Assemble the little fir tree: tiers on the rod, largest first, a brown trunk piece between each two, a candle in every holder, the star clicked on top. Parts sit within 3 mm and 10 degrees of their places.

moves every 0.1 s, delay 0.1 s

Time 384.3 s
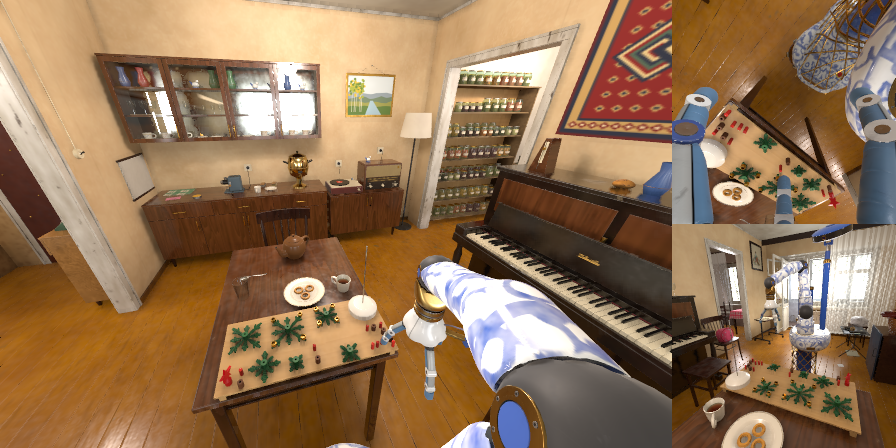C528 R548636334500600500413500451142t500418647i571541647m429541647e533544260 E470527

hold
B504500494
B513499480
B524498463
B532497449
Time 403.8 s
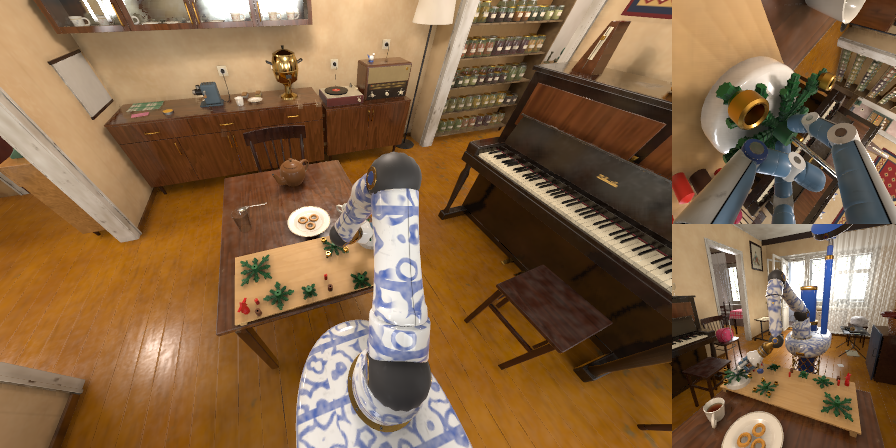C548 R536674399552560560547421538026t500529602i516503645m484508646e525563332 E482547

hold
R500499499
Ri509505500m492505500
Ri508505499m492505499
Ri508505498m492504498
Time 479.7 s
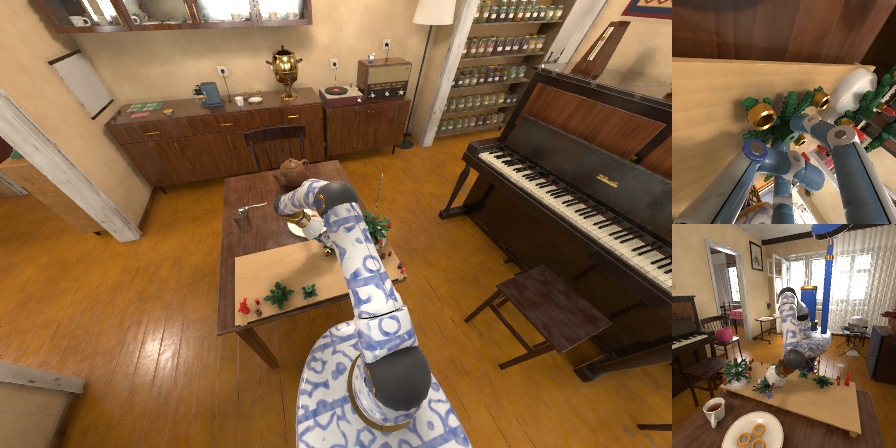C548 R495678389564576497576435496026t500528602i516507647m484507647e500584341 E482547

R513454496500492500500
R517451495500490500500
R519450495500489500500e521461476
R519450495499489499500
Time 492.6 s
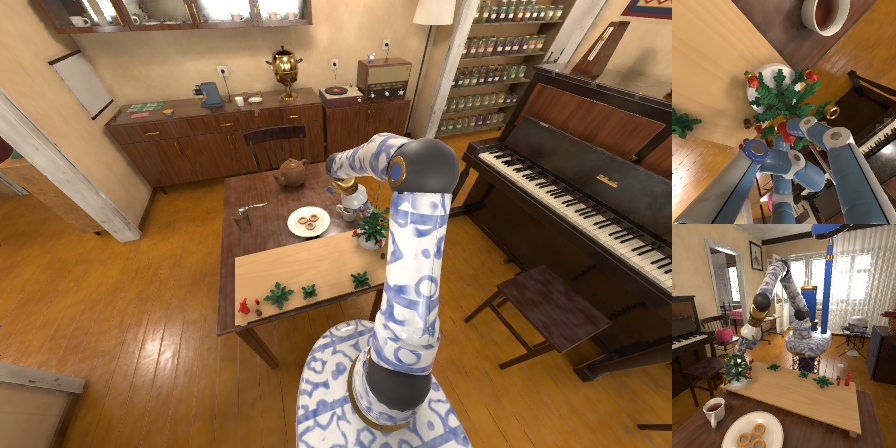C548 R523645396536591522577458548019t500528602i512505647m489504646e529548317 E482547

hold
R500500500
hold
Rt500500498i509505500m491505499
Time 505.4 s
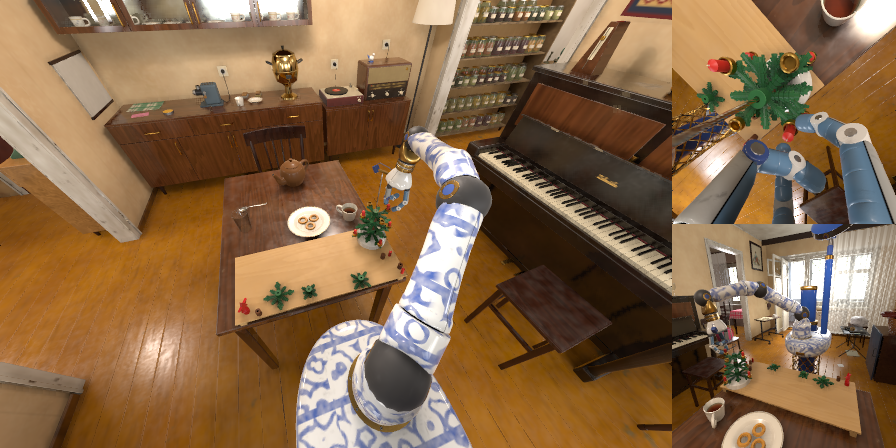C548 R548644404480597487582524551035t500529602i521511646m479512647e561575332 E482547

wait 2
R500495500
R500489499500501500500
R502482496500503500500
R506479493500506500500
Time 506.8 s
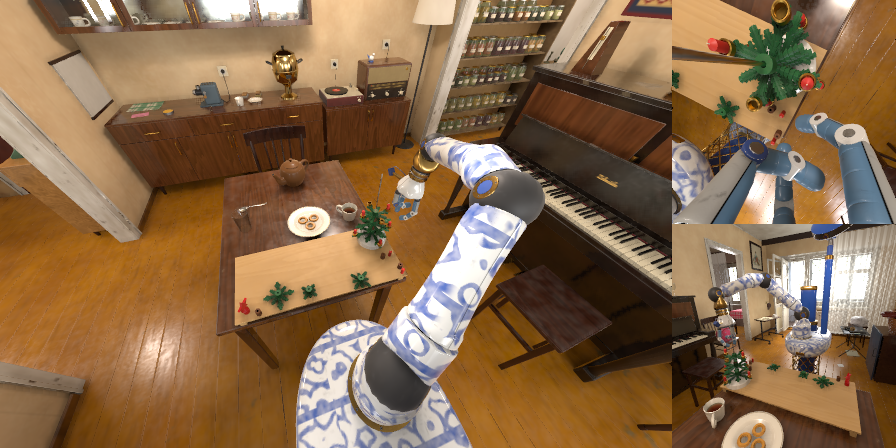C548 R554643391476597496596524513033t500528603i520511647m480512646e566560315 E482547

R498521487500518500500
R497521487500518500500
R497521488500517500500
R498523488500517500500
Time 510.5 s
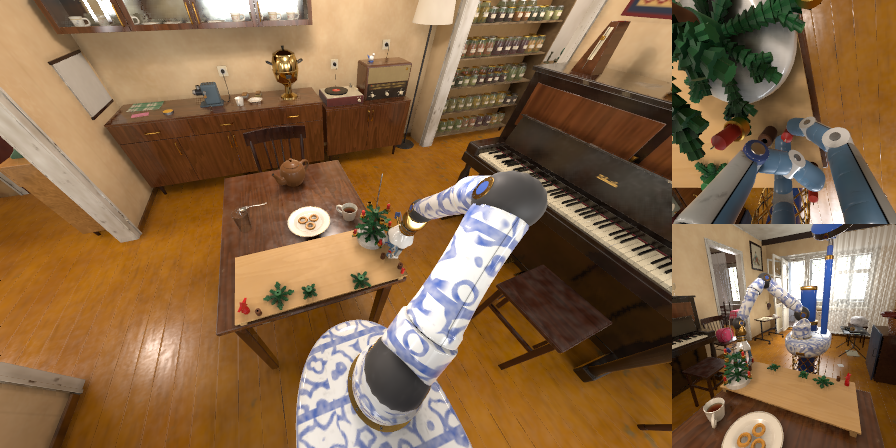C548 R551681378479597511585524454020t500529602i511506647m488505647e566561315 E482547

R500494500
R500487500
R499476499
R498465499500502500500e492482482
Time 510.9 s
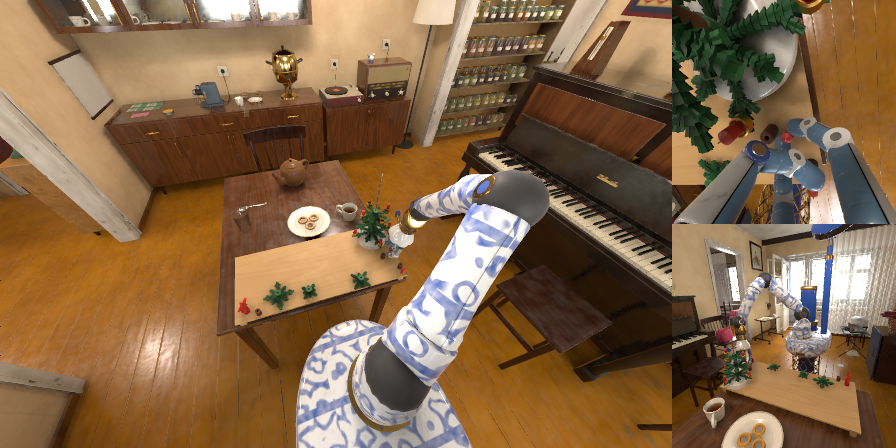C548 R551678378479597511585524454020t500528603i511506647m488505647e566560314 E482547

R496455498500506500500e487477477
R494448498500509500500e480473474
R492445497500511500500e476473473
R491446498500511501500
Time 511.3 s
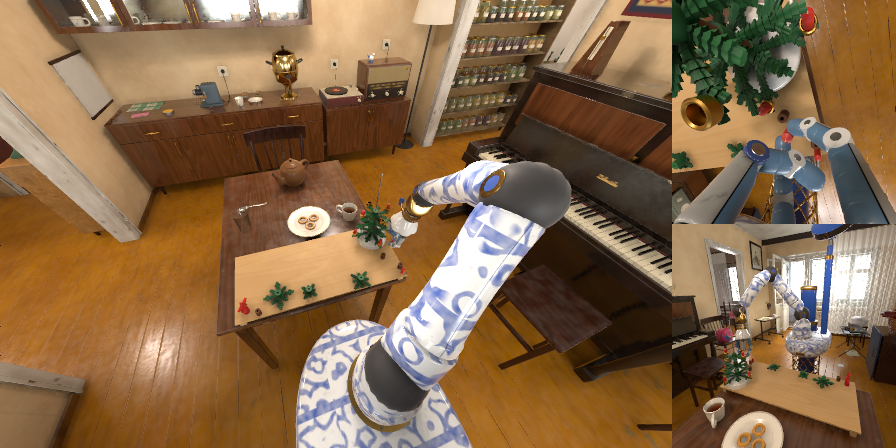C548 R550660378480597513582524447020t500529602i511506647m488505647e559550305 E482547

R490450501500510501500
R489456506499508500500
R489471513499505500500
R490486518500503501500
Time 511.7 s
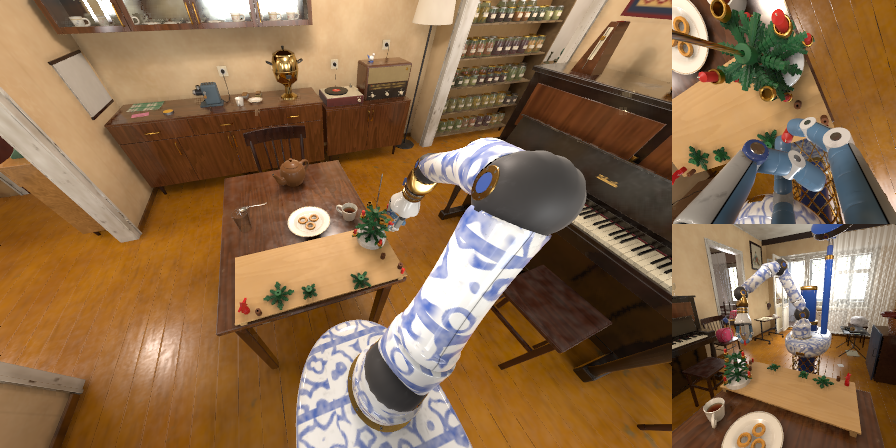C548 R546639378483597516573524436020t500529602i511506647m488505647e549541296 E482547

R493497518
R495501513
R497502507
R499501502500500500500
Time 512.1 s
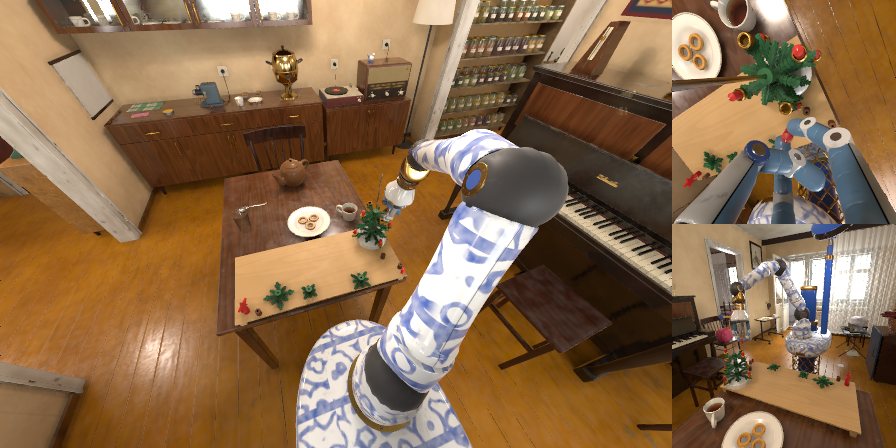C548 R543636385483597516571524434020t500529602i511506647m488505647e549543300 E482547

R500500500
hold
hold
R499502502
R497504505
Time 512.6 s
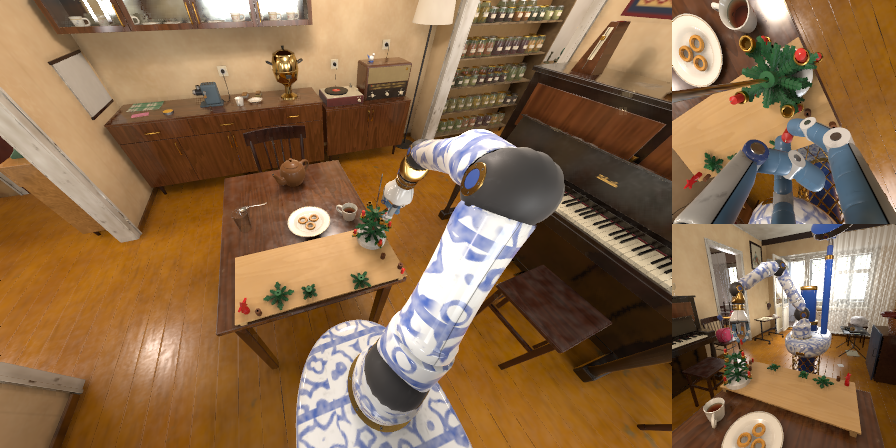C548 R542636386483597516571524434020t500529602i511506647m488505647e549543301 E482547

R496508508
R496510508
R498510506
R499509502
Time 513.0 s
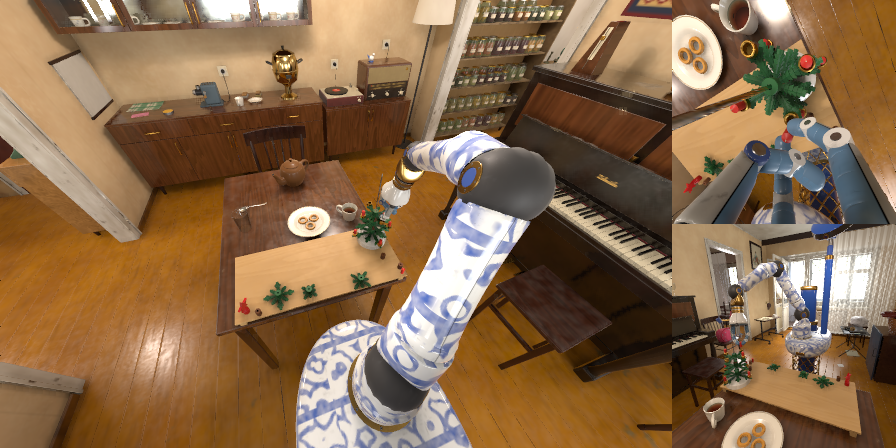C548 R541639388482597516571524434020t500528602i511506647m488505647e550545304 E482547

R500508500
R500507500
R500506500e504503501
R500505500e504502501
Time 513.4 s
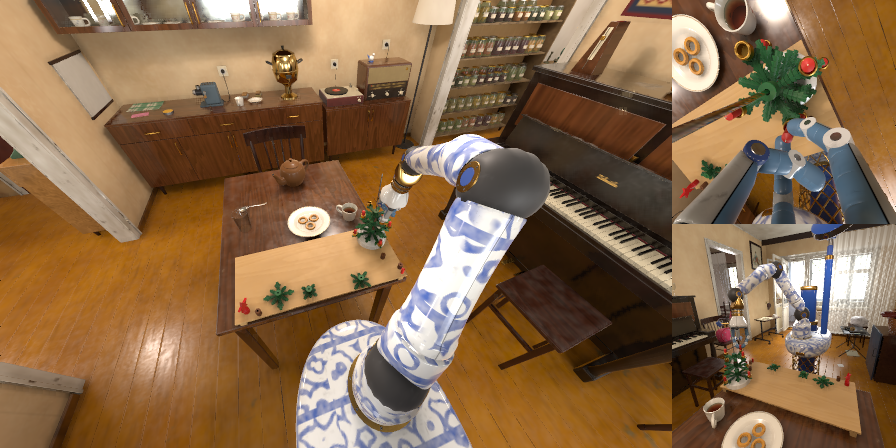C548 R541643389483597516571524434020t500529602i511506647m488505647e550546306 E482547

R499503499e502501501
R498501499
R497500499
R497500499
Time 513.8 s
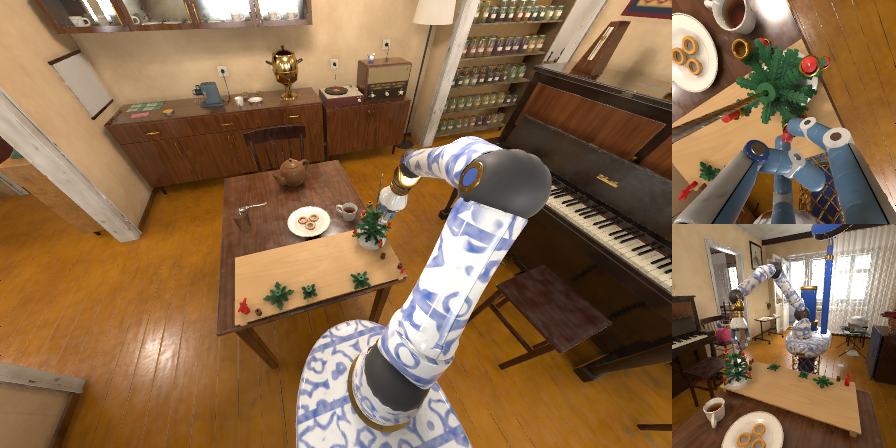C548 R540644389483597516571524434020t500528603i511506647m488505647e551547306 E482547

hold
hold
hold
Rt500500499i508505499m492505499
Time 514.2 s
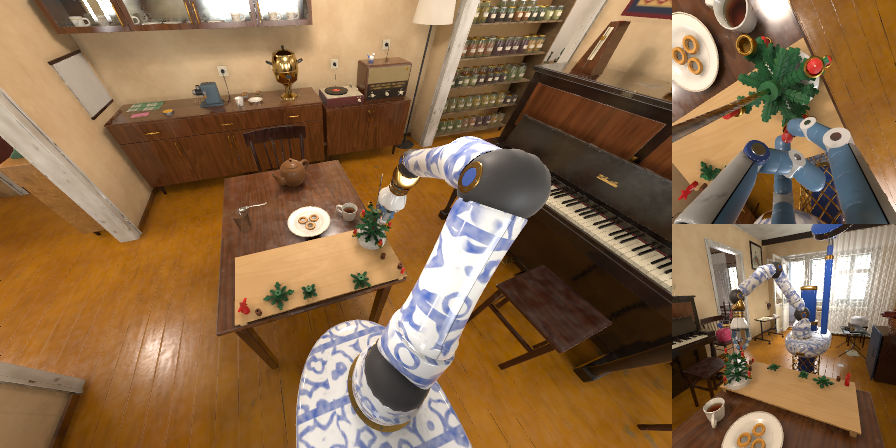C548 R540644389483597516571524434020t500529602i511506647m488505647e551547306 E482547

hold
Rt500500501i508504499m492504499
Rt500500501i508504501m492504501
Ri503502501m497502501
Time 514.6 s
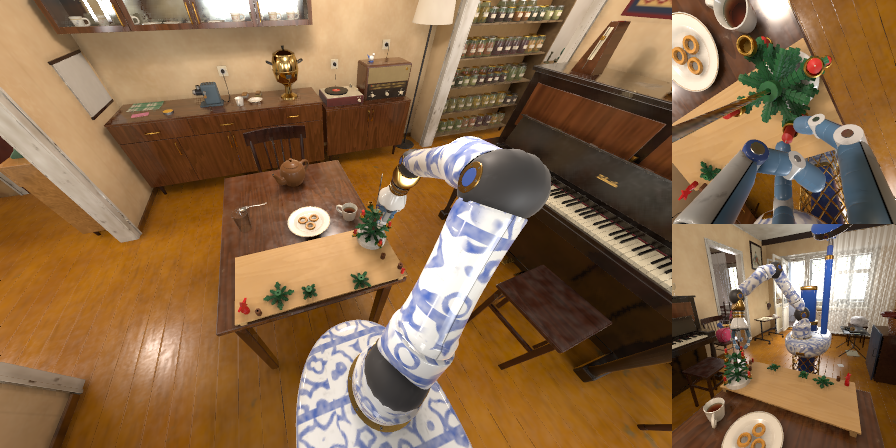C548 R540644389483597516571524434031t500529602i519511646m481509646e551547306 E482547

Ri501501501m500501501
Ri499499500
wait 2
R501495497i499500500
R502491493
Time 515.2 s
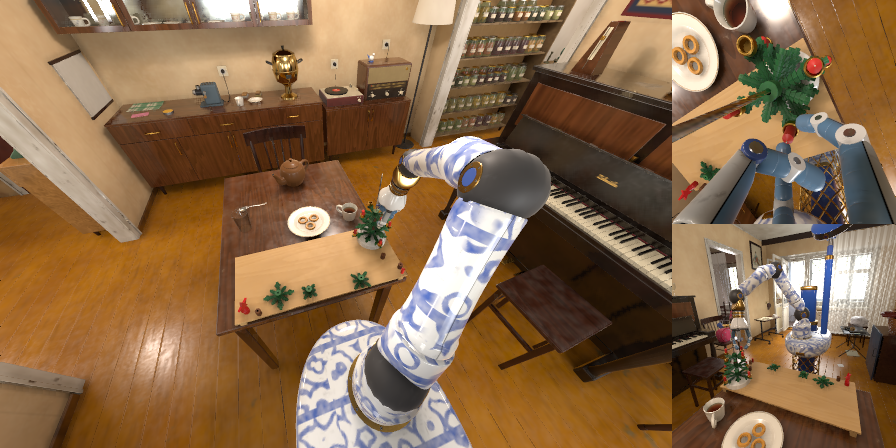C548 R540644389483597516571524434034t500529603i520511647m480511647e551547306 E482547

R506489487499500499500
R510492481498501498500m500501500
R514504475496502496500
R519518471493502493500
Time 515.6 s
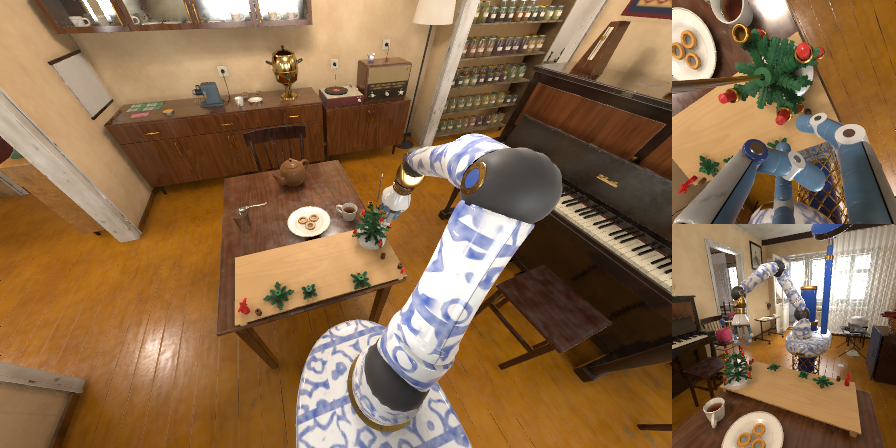C548 R542641383484597516571522433034t500529602i520511647m480511647e549544301 E482547

R522530470490503490500
R523537470487504488500
R523540471487504487500e503510519
R522540474488503488500
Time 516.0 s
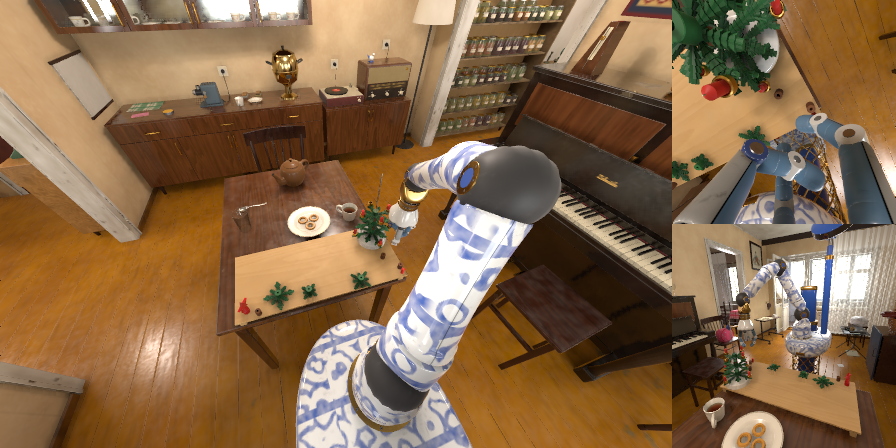C548 R551652370497600503569504428034t500529603i520511647m480512647e548543302 E482547

R517538479490503490500
R512533484493502493500
R507524491496501496500
R503515497
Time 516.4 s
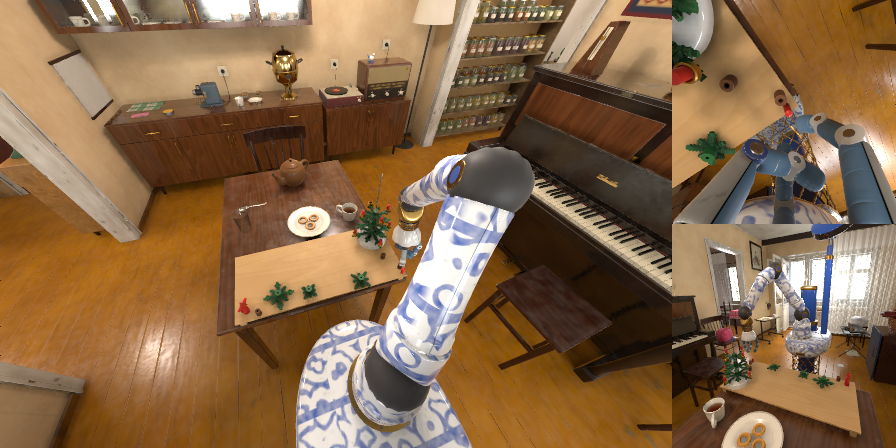C548 R559668360510599488566484426034t500529602i520511647m480512647e550549310 E482547

R500508500
hold
hold
hold
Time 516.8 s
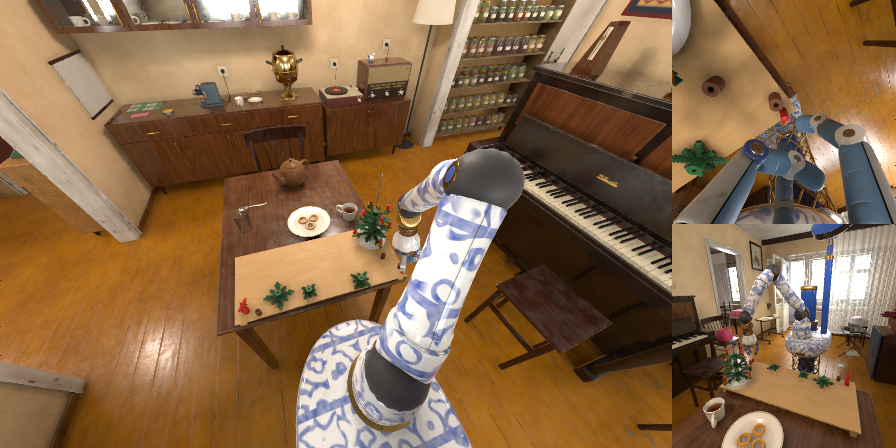C548 R560672360511598487565482426034t500529603i520511647m480512647e550550313 E482547

R500505500
R500511500
R500517500
R499519500e506510511
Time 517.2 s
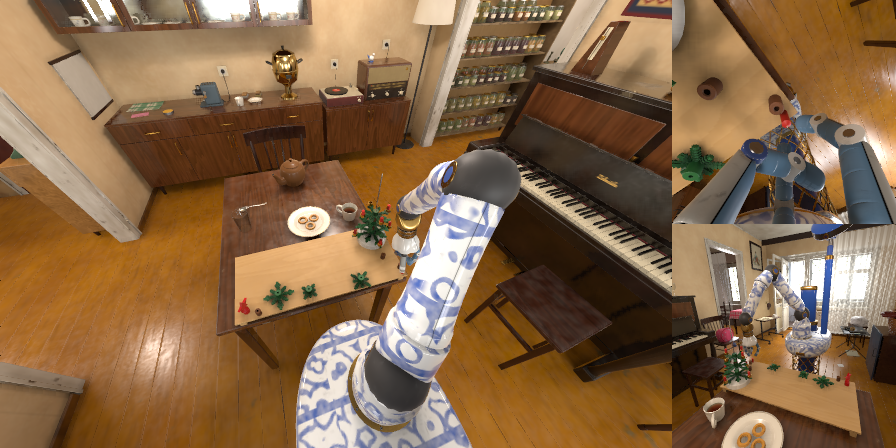C548 R560675360512598487565482426034t500529602i520511647m480512647e550552314 E482547

R499516499
R500511500
R500505500
hold
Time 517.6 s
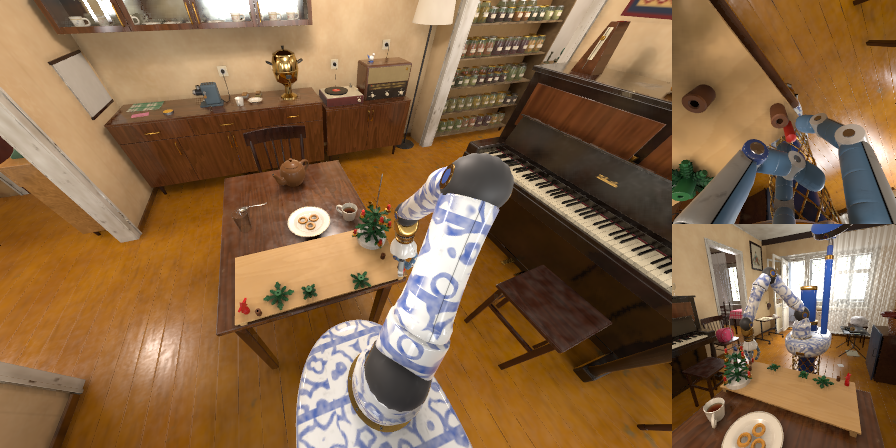C548 R560682359512598486565482426034t500529603i520511647m480512647e552555318 E482547

hold
Ri492495500m508495500
Ri491495500m509495500
Ri492495500m509495500
hold
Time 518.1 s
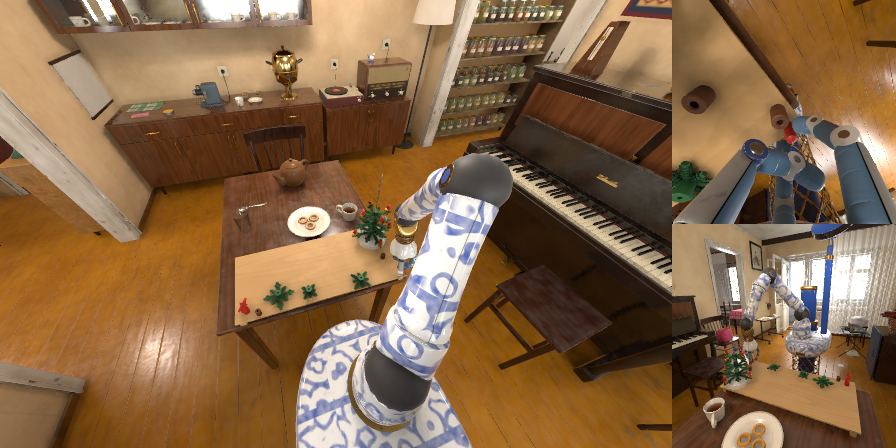C548 R560682359512598487565482426026t500529603i515509647m485509647e552555318 E482547

Ri496498499m504497499
Ri494497499m506497498
Ri492497497m508497496
Ri490497496m510497495
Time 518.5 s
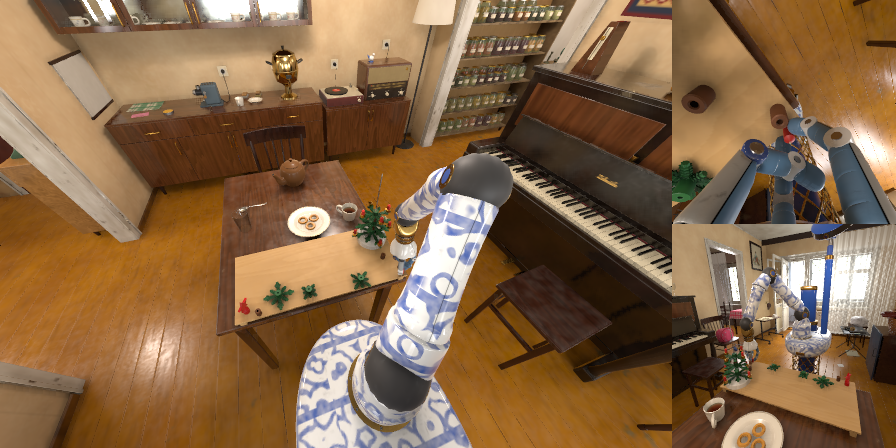C548 R560682360512598487565482426021t500529603i512506648m488506648e552555318 E482547

Ri489498495m511498495
Ri487499494m512499494
hold
hold
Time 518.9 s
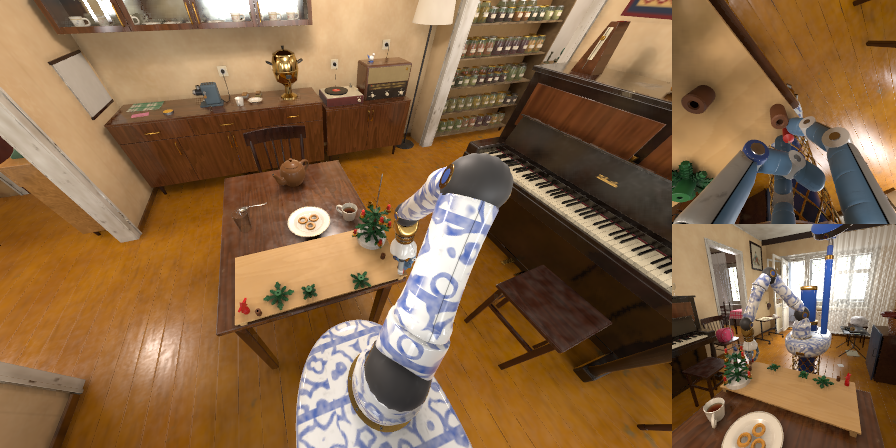C548 R560682360512598487565482426020t500529602i512505647m489505647e552555318 E482547

R500495500
R500488501
R501479506
R503472513
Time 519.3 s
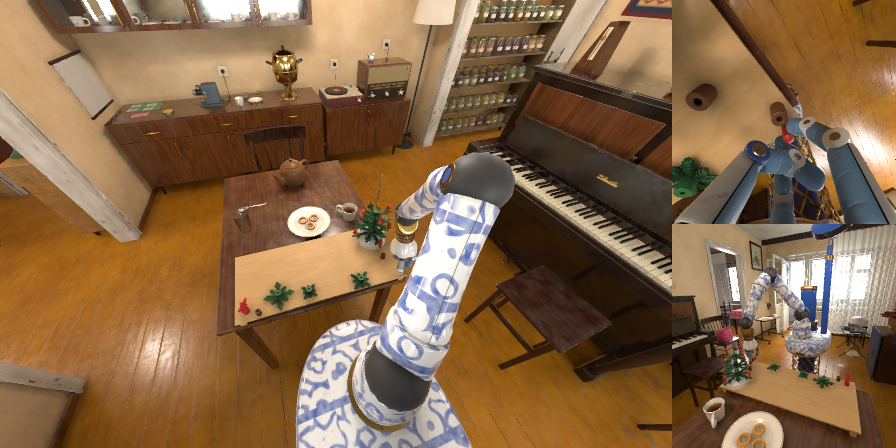C548 R560679360512598487565482426020t500529603i511505647m488505647e551554317 E482547

R505468526500499500500
R506468537
R507471545499498500500e505512513
R508474548e506517518
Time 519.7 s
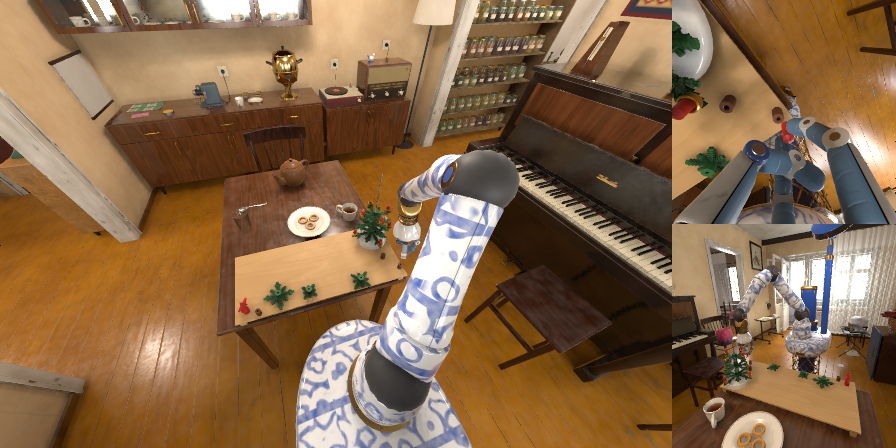C548 R562666370512598487566483427020t500529602i511505647m488505647e550553316 E482547

R508475549500499500500e504521522
R506476550500498500500e500523525
R501476550e496527528
R495475549501498499500e492530530
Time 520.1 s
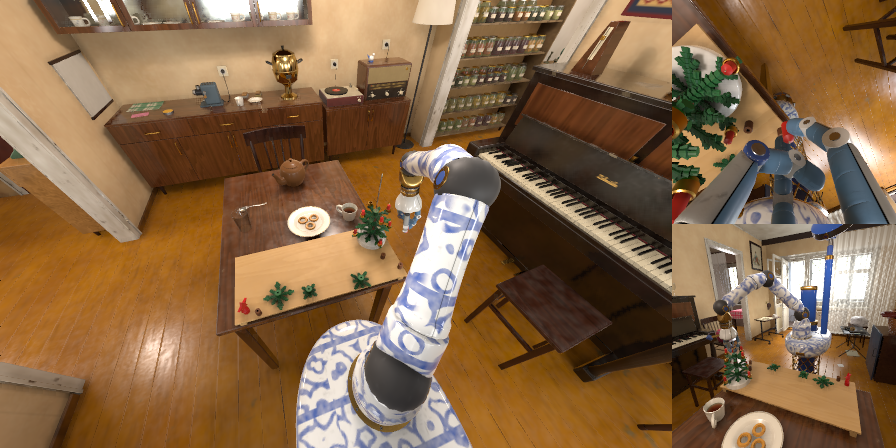C548 R565655391511598486568482429020t500529603i511505647m488505647e552561325 E482547

R485475546501498499500
R475476541501498499500
R463479533500498499500
R455482524500498499500
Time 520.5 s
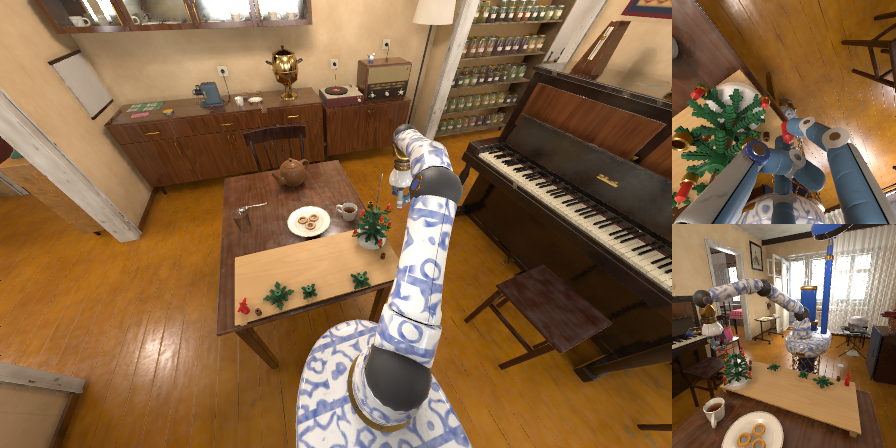C548 R559644410512598487570482430020t500529602i511505647m488505647e546574337 E482547

R450485516
R450487510500499500500
R456490506500499500500
R466493502500499500500
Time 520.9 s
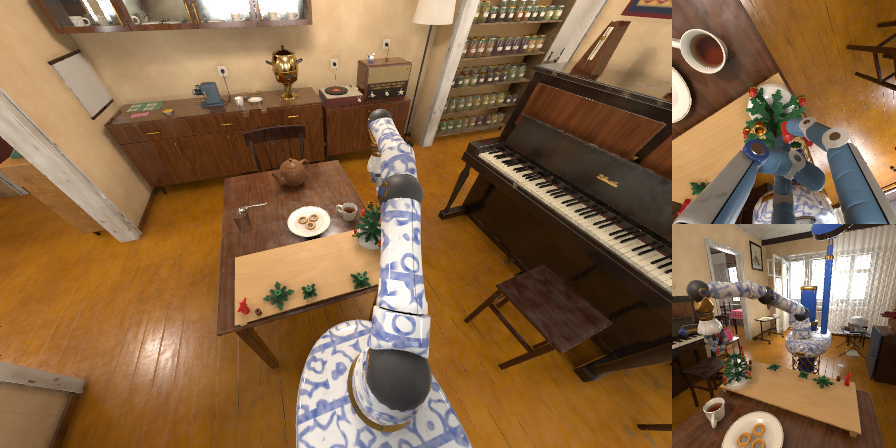C548 R539637418513598487571482432020t500529602i511505647m488505647e533583345 E482547

R481497496
R494501490
R504503488
R507503491
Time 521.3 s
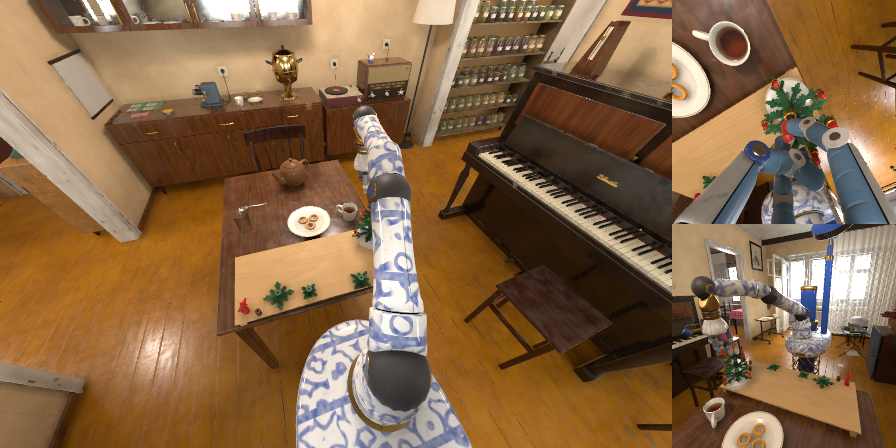C548 R530635417513598487572482433020t500529603i511505647m488505647e529580344 E482547

R505502495
hold
hold
hold
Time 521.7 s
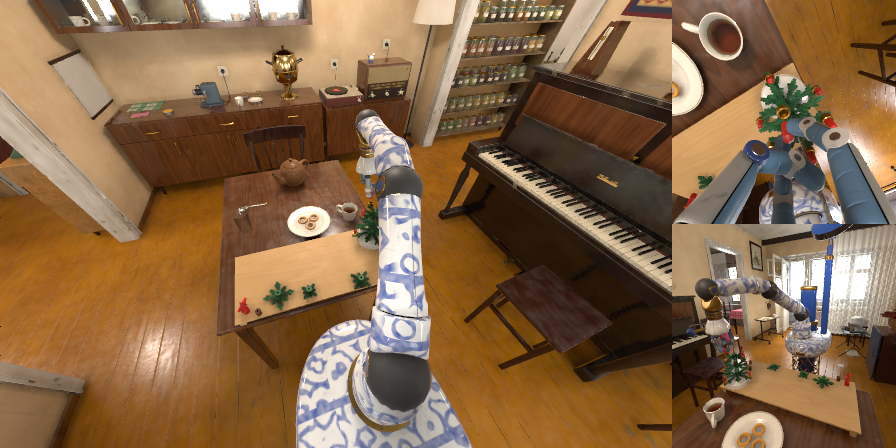C548 R532636414513598487572482433020t500529602i511505647m488505647e531575341 E482547

R501504501
R501508501
R501511501
R501512500e506501500
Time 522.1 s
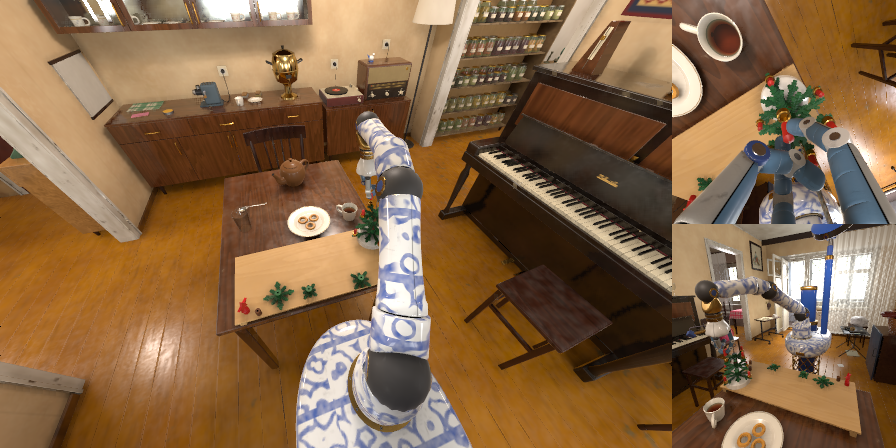C548 R532639415513598487572482433020t500529603i511505647m488505647e532576342 E482547

R501511500
R501509500
R499507500
R499505500
